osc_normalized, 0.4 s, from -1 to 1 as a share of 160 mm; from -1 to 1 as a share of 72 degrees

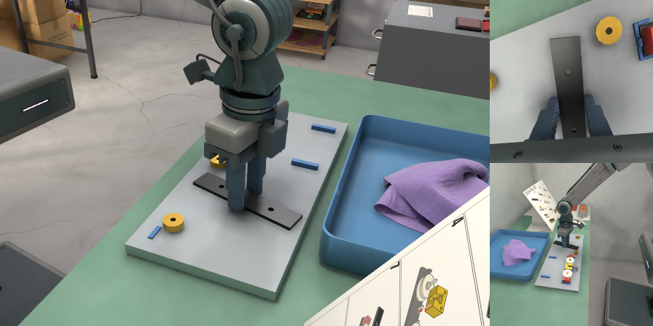R 605 112 29, 0 0 -100, 9 100 0, 31. Camera 844 -314 394, -41 73 -55, 86 51 3

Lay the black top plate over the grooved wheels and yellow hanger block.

[-0.002, 0.010, 0.067, 0.000, 0.000, 0.018, 0.63]
